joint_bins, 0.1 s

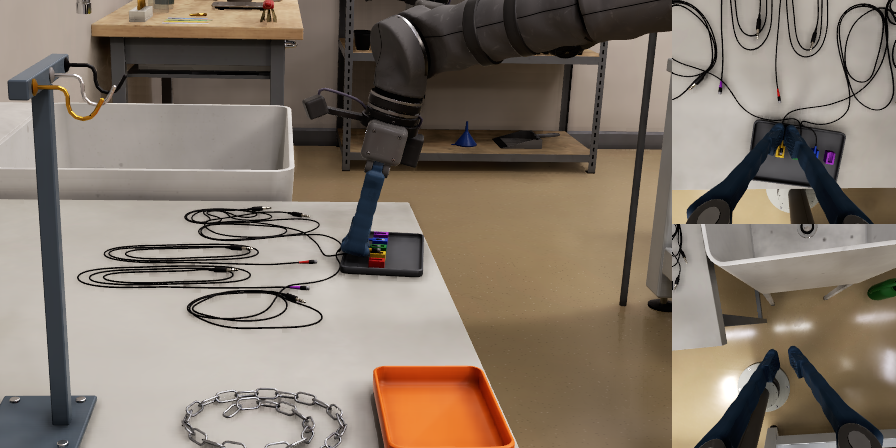R joints 49 42 -32 99 111 -142 86, 579 -330 948, 18 0 -98, 1 -100 0, 15. L joints 85 15 -105 57 108 -74 54, 714 109 844, 22 -4 -97, -20 -98 0, 1. Camera 876 1293 1231, -11 -95 -29, -99 11 2

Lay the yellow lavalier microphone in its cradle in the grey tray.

128 128 128 128 128 128 128 31 128 128 127 129 128 129 128 0
